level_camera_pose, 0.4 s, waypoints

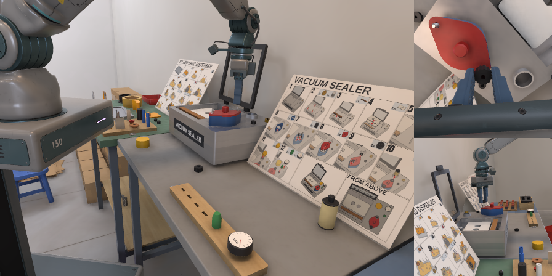R 101 154 833, -1 100 0, 21 0 98, 23. Camera 337, 1 32 95, 100 -3 0
R525538458499600500521500598023

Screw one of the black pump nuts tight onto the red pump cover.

R526539459499600500519500598000
